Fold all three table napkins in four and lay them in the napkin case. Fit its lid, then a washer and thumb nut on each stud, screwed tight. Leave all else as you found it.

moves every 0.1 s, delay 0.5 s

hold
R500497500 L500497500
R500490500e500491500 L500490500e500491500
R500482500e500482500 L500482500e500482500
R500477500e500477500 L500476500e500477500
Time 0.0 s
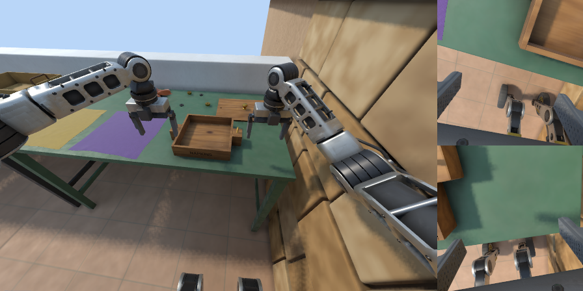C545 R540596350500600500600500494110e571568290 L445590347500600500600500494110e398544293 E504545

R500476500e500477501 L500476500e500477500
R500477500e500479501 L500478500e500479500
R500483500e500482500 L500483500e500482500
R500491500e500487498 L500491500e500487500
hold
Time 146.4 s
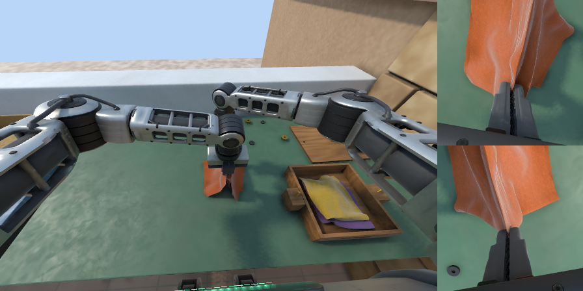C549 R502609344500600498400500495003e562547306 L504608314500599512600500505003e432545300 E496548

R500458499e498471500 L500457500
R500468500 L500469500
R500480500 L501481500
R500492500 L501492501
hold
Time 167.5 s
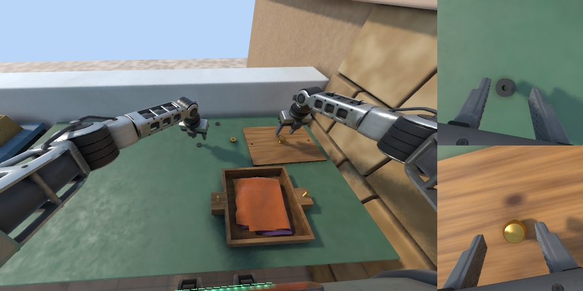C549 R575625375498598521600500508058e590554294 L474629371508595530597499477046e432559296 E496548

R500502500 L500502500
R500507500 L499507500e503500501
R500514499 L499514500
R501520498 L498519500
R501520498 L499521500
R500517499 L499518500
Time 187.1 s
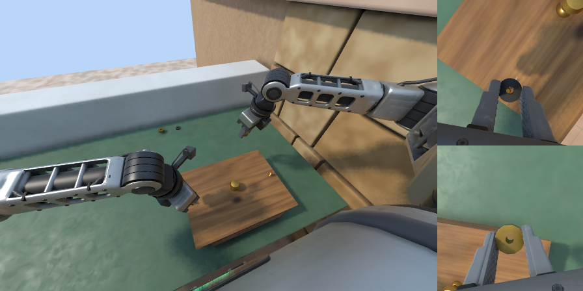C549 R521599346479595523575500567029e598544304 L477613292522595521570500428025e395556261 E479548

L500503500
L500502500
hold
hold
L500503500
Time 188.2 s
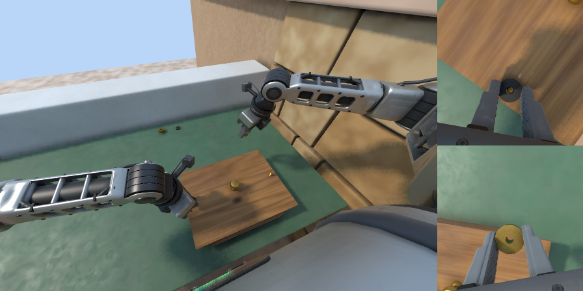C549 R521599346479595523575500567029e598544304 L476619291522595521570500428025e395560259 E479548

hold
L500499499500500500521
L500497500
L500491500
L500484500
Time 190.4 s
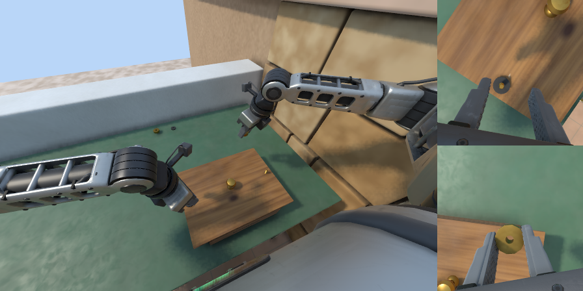C549 R521599346479595523575500567029e598544304 L476607291522595521570500428046e394554261 E479548

B487501457
R499500500 B491501472
B497500487
R498500501 B500500492
L499500501 B501500486
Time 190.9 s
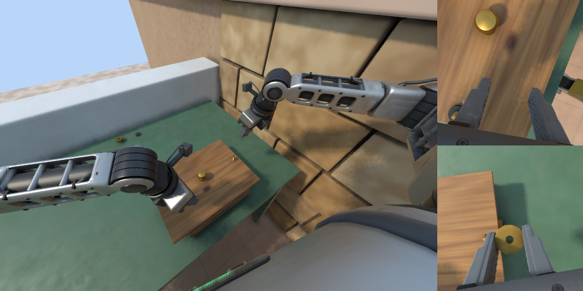C549 R521599346479595523575500567029e598544304 L476607291523595521569500428046e394554261 E479548

B500500473
B500500461
R502500500 L501500500 B500500451
B500500443
B500500435
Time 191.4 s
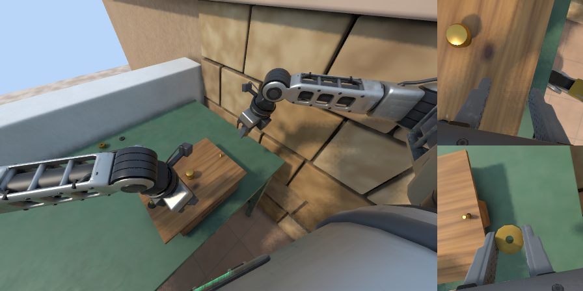C549 R521599346479595523575500567029e598544304 L476607291523595521569500428046e394554261 E479548

B500500430
L501500500 B500500426
B500500424
R501500500 B500500423
B500500424
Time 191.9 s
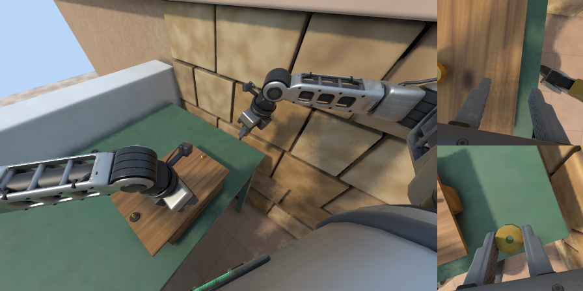C549 R521599346479595523575500567029e598544304 L476607291523595521569500428046e394554261 E479548

B500500428
B500500433
B500500440
R499500500 B500500447
B500500456
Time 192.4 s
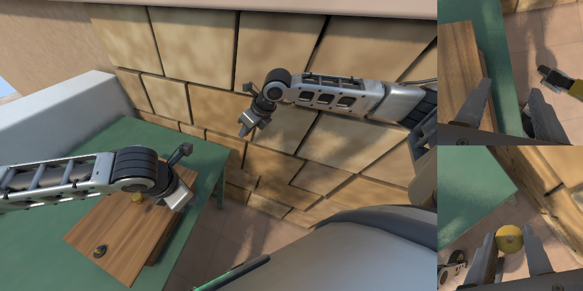C549 R521599346479595523575500567029e598544304 L477607291523595521569500428046e394554261 E479548

L499500500 B500500467
B500500479
R499499500 B500500490
R498499500 L499500499
hold
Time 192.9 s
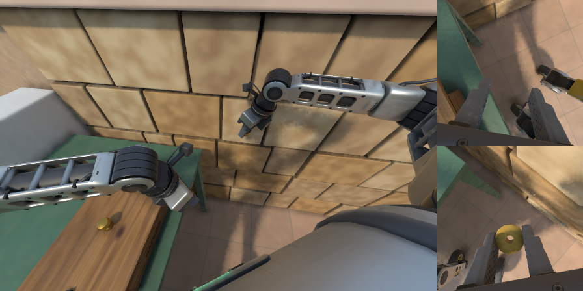C549 R521599346479595523575500567029e598544304 L477607291523595521569500428046e394554261 E479548

R500500500
hold
hold
hold
E504500
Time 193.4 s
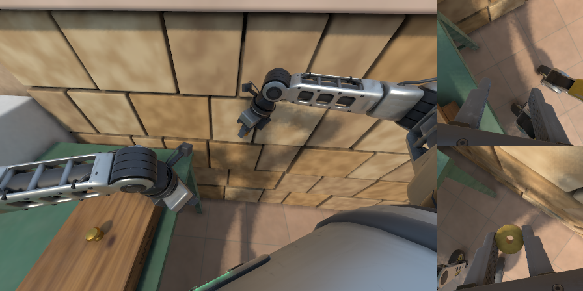C549 R521599346479595523574500567029e598544304 L476607291523595521569500428046e394554261 E479548

E521500
E551500
E585500
E614500
E631500
E634500
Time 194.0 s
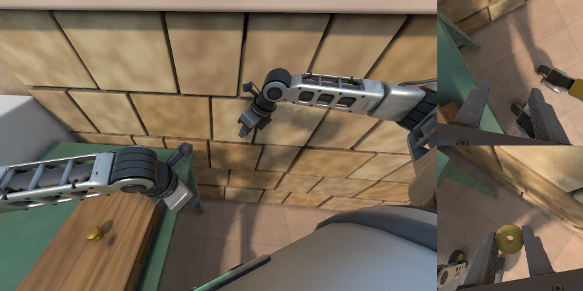C549 R524599346480595523576500565029e600544302 L478607291523595521567500426046e395554263 E480548

E623500
E599500
E565500
hold
hold
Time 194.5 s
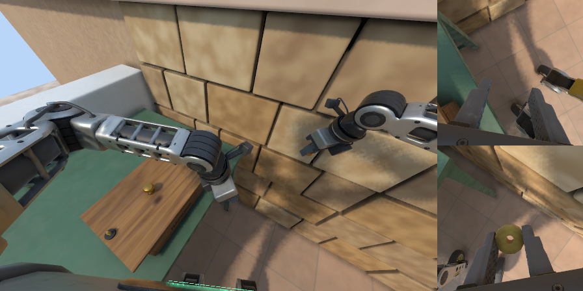C549 R584599312496595531599500512029e624544233 L516607292531595504515500401046e432554314 E514548

hold
hold
hold
hold
L495500505500498500500
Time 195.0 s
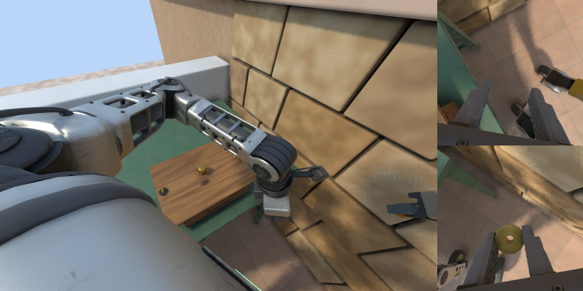C549 R609599276507595530597500477029e618544188 L538607281530595493480500402046e466554331 E534548

L487500512500495499500
L476500523501490499500
L466500533502485499500
L459500540502482498500
L456500542501481498500
L454500543501481499500
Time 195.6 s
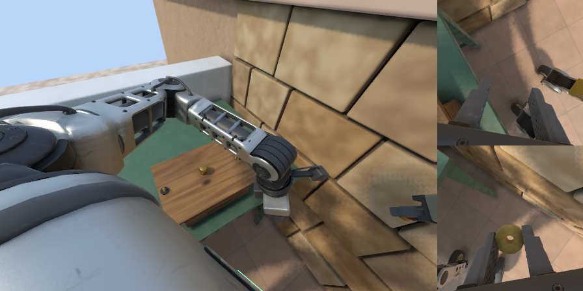C549 R609599275507595530597500476029e617544188 L535607283531595494483500401046e462554332 E534548

L454501544502481499500e436481482
L454501545502480498500
L454500544502480498500
L453500544502481499500
L453500545502481499500
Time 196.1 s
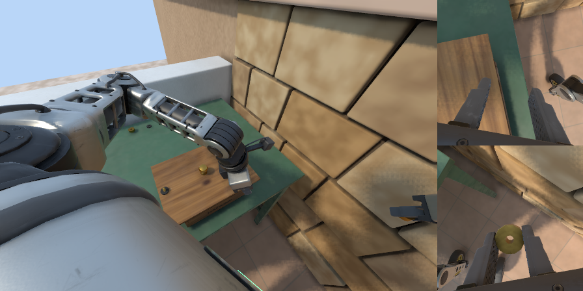C549 R609599275507595530597500476029e618544187 L516607302534594506512502401046e437551332 E535548

L453500545502480498500
L453500544502480498500
L453500543502480499500
L453500544502481499500
L453500544501481498500
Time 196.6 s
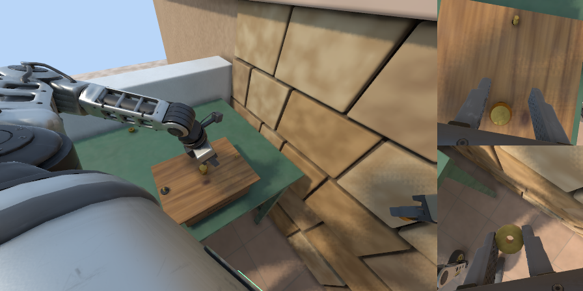C549 R609599275507595530597500476029e618544187 L488607329531592523550505414046e401540314 E534548

L452500543502480498500
L452500543502480498500
L453500543502481498500e497500496
L453500543502481499500e499503499
L453499543502480499500
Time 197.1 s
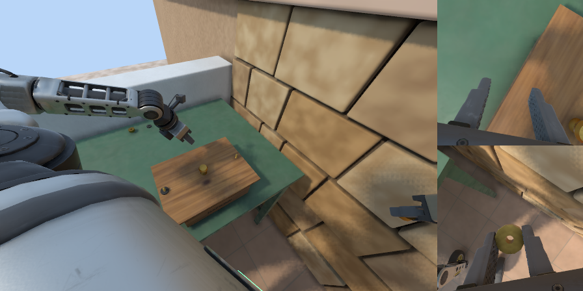C549 R609599275507595530597500476029e618544188 L462607353523590536579504438046e390533301 E534548

L452500543502480499500
L452500543502481498500
L453502541502481498500
L455506540502483499500
L461517536501487499500
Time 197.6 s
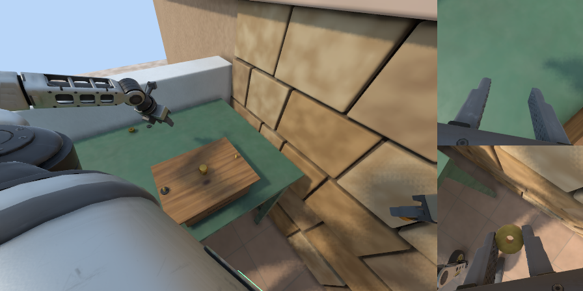C549 R609599275507595530597500476029e618544188 L436607377511589545596503472046e389532299 E534548

L467528531501491499500
L473538524501495500500
L479541518
L487533512
L493521507
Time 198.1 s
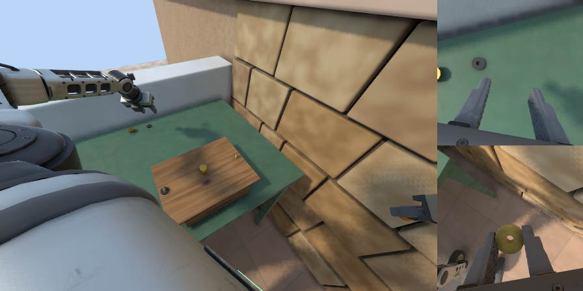C549 R609599275507595530597500476029e618544188 L411610399498587549600500504046e394536307 E534548

L497510504
hold
hold
hold
L499505499e503499502
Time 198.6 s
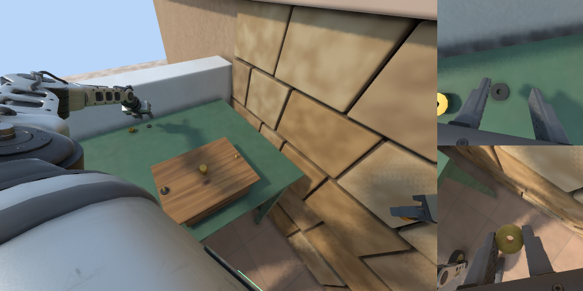C549 R609599275507595530597500476029e618544187 L401627408496587550600499509046e404545316 E534548

L498510498
L498516498
L497522497
L498519498
L499515499
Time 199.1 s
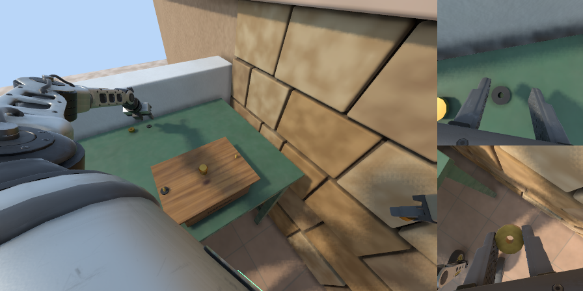C549 R609599275507595530597500476029e618544188 L400629408496587550600500508046e406547318 E534548

L500510500
L500506500
L500502500
hold
hold
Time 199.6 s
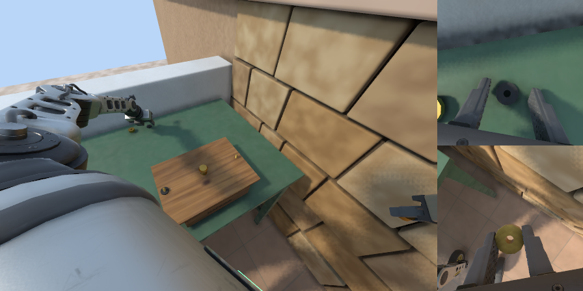C549 R609599275507595530597500476029e618544188 L399639407496587550600500509046e410553319 E534548

L500500500500500500460
L500500500500500500460
L500500500500500500463
hold
hold
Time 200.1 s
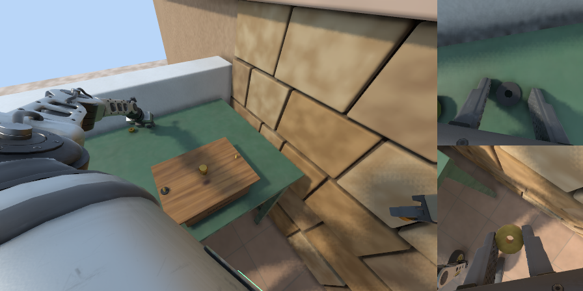C549 R609599275507595530597500476029e618544188 L399640407496587550600500508046e411555319 E534548

hold
L501494500
L502485499
L504470497
L506458496
L509452494499501500500
L513451492500503500500
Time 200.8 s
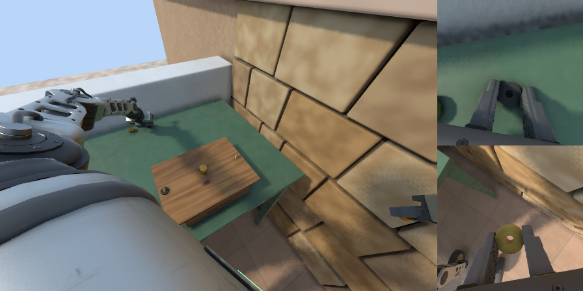C549 R609599275507595530597500476029e618544187 L399639407496587550600500508027e411554319 E534548

L522460488500507500500
L533473483500511500500
L544487477500516500500
L551497473500520499500
L554501471499522499500
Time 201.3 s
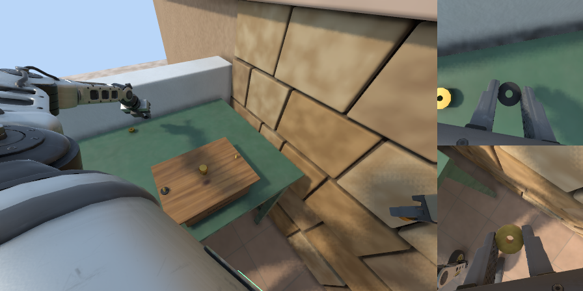C549 R609599275507595530597500476029e618544187 L403617405497587550600500507027e399540312 E534548

L555501470499522500500
L555501469500522500500
L554501469500522499500
L554502469499522499500
L554502469499522500500
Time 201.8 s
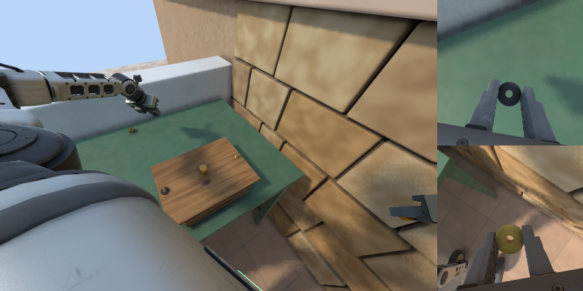C549 R609599275507595530597500476029e618544188 L427610392512587548597500476027e392535305 E534548

L554501469500522500500
L554500469500522500500
L553501469500521500500
L553501469500521499500e515507518
L553501468499522499500e519506520
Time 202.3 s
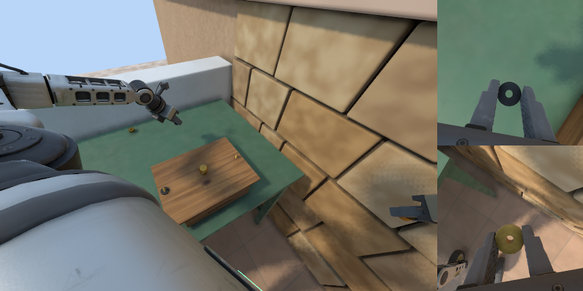C549 R609599275507595530597500476029e618544187 L457610375531587539579500438027e393535306 E534548

L553500468500522500500
L552501468500521500500
L551501468500521500500
L547500471500520500500
L541500475500517500500
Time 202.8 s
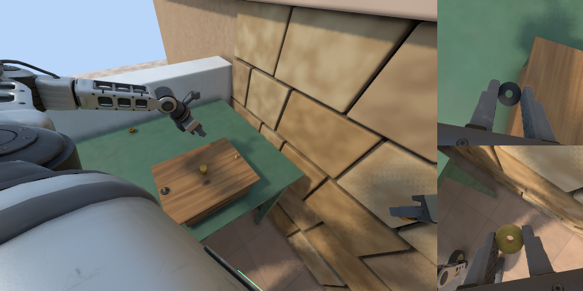C549 R609599275507595530597500476029e618544188 L486611357544587523547500412027e401539314 E534548

L529500482500512499500
L517500489499507499500e513500507
L508500495499503500500
L502500499500501500500
hold
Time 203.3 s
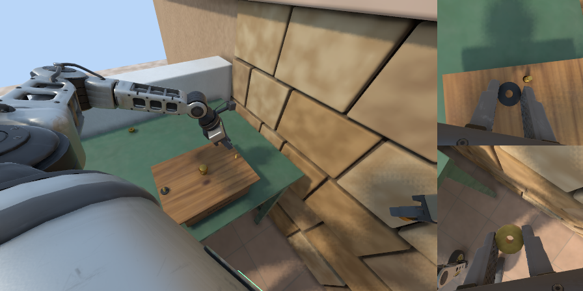C549 R609599275507595530597500476029e617544188 L513611341549587506511500401027e417545325 E534548

hold
L498505499
L497510499
L497513499
L497513499
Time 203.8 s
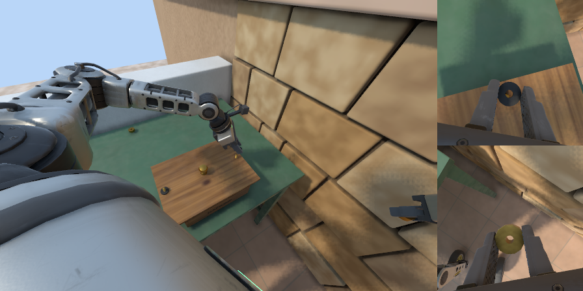C549 R609599275507595530597500476029e618544188 L517611338550586502504499400027e421545327 E534548

L498510499
L500507500
L500505501
L500504501
hold
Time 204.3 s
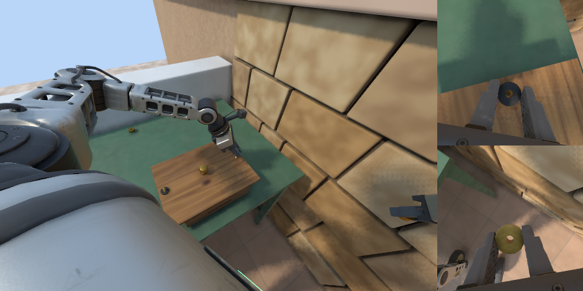C549 R609599275507595530597500476029e618544188 L516616338550586502504499400027e421546327 E534548

hold
hold
L500503499
L500507499
L499509500
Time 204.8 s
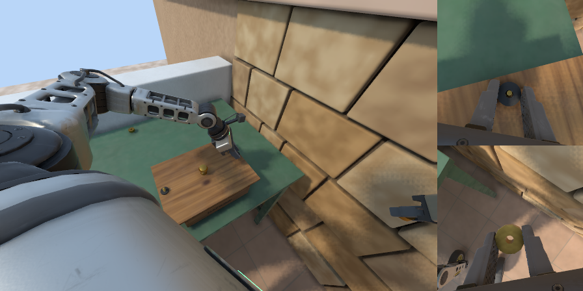C549 R609599275507595530597500476029e617544187 L516619338550586502504499400027e421548327 E534548

L499508500
L499505500
hold
hold
L499500500500500501524
L499498500
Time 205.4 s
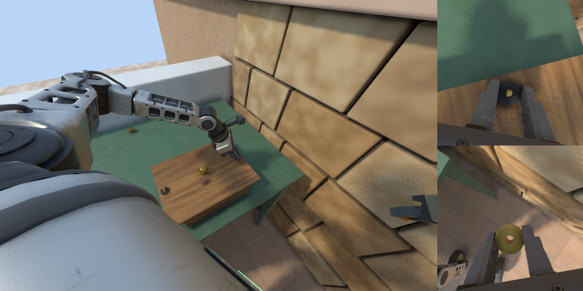C549 R609599275507595530597500476029e617544187 L516622338550586502504499400027e422549327 E534548

L499491500
L498482501
L492474504500498500500
L482469508500496500500
L468474515500491500500
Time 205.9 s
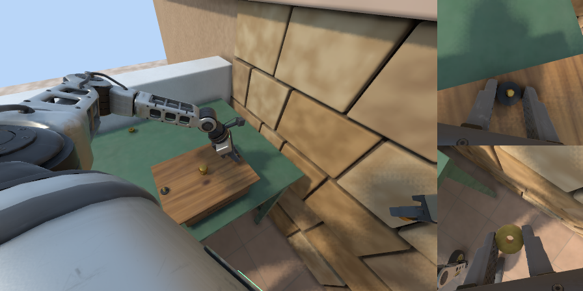C549 R609599275507595530597500476029e618544187 L516622338550587502504499400051e422549327 E534548

L457482522500485500500
L448491525500480500500
L443497527500477500500
L441500528500475500500
L441501528500475500500
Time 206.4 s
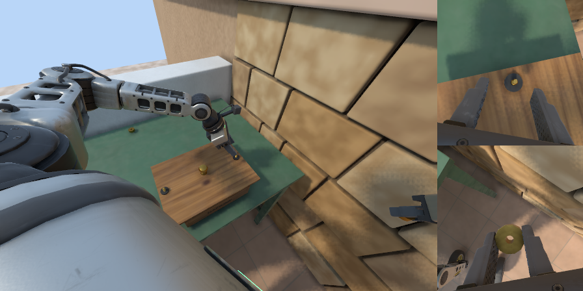C549 R609599275507595530597500476029e617544188 L510610340550587504509500400051e416545325 E534548

L441501528500475500500
L441500528500475500500
L441500527500475500500e485493479
L440500527500475500500e488496482
L440500527500475501500e492497486
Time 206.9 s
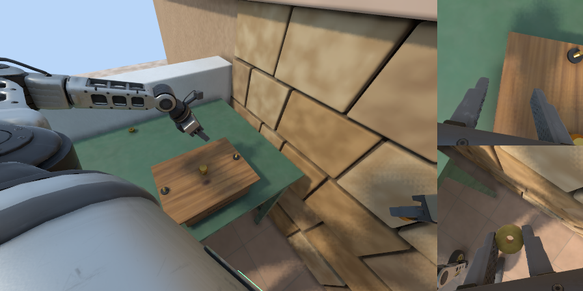C549 R609599275507595530597500476029e618544187 L477607356543587526552500415051e395536307 E534548

L440501527500475501500e495498491
L439501526500475501500
L440500526500475500500
L440500526500475500500
L439500525501475501500
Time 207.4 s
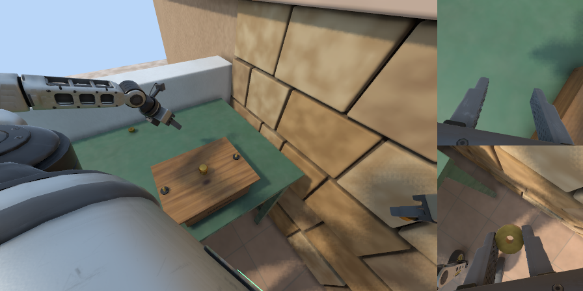C549 R609599275507595530597500476029e618544188 L444607371526587542586499449051e387532296 E534548

L440502524500475501500
L443506524500477500500
L450517521500483500500
L457529518500489501500
L466538514500494501500
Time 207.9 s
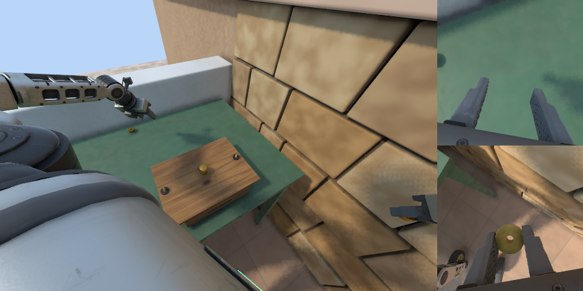C549 R609599275507595530597500476029e618544187 L411607386503587549600500494051e387532296 E534548

L474541511
L483532508
L490520505
L495509502
L499503501501500500500
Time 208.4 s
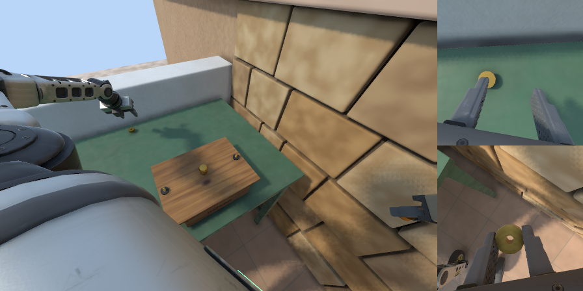C549 R609599275507595530597500476029e618544187 L385619396489587548597500523051e394537306 E534548

hold
hold
L500505498500499500500
L499510497500497500500
L499517496499495500500
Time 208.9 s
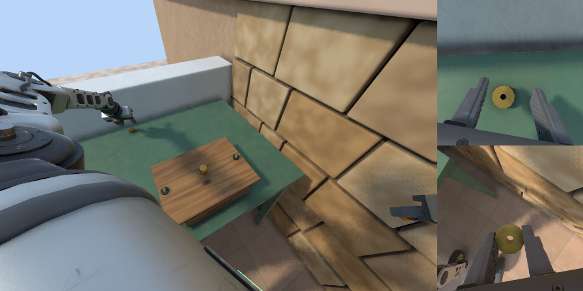C549 R609599275507595530597500476029e618544187 L379628399489587549597500523051e400543312 E534548

L498521495499494500500
L499519496500495500500
L500514498
L500510499
L500506500
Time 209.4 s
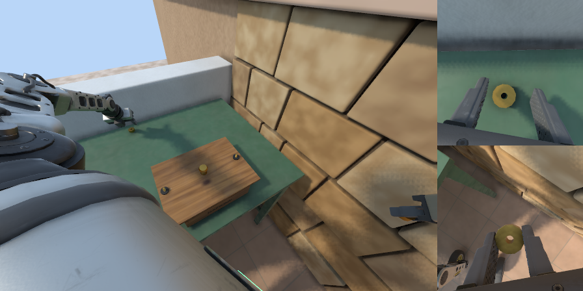C549 R609599275507595530597500476029e618544188 L379632398487587548596500527051e401545313 E534548

hold
L500501500
hold
hold
L500500500500500500460
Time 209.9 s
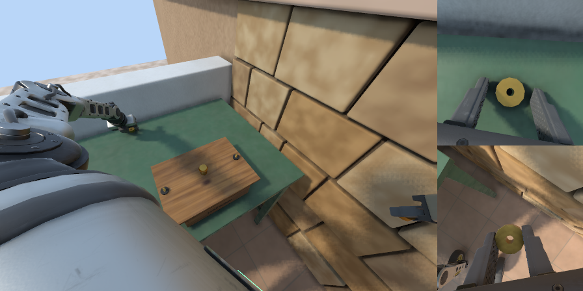C549 R609599275507595530597500476029e618544187 L379640397485587547595500532051e404549315 E534548

L500500500500500500460
L500500500500500500460
L500500500500500500490
L500500500500500500490
L500500500500500500490
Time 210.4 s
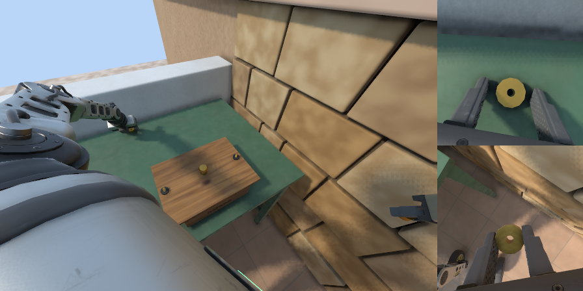C549 R609599275507595530597500476029e618544188 L379640397485587547595500532049e404550315 E534548

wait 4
L501496501
L504492501
L511485501500501500500
L521479502500502500500
L533476504500505500500
L544474505500507500500
L551473506500508500500
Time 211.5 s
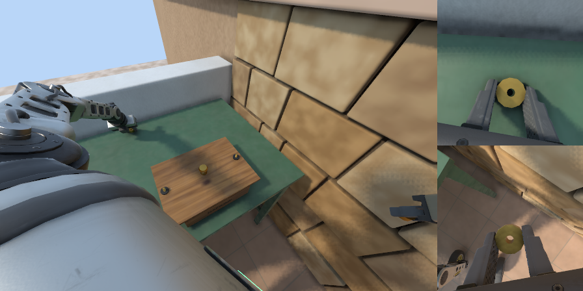C549 R609599275507595530597500476029e618544187 L379639397484587547595500532031e403548315 E534548

L553474507500509500500
L554474507500509500500
L555475506500509500500e504494506
L556477502500510500500
L557480497500510500500
